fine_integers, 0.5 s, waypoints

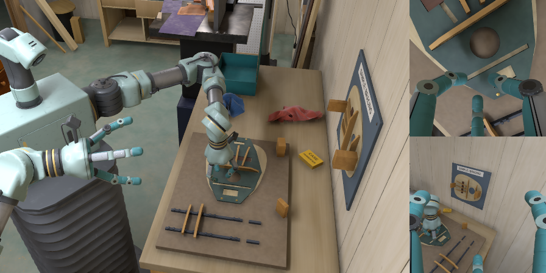R 408 69 460, 46 88 -7, 82 -46 -33, 142, tips 0 -82 147, 71 41 147, -71 41 147. L 350 429 81, 1 9 -100, 82 57 6, 36, tips 0 26 147, 23 -13 147, -22 -13 146. Base. Camera 962 -255 1033, -54 54 -65, 71 71 0
40844,6904,46028,-16878,-6622,-12721,14210,0,-8182,14668,7069,4079,14674,-7069,4080,14675,35016,42886,8148,-14392,-27456,-1335,3561,0,2568,14657,2263,-1304,14684,-2209,-1298,14643,0,0,0

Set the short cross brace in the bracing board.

40831,6906,46032,-16882,-6629,-12714,14210,0,-8180,14669,7068,4078,14675,-7068,4080,14675,40805,26711,7365,-14610,-27818,-113,3596,0,2578,14656,2279,-1302,14680,-2239,-1344,14641,0,1,1
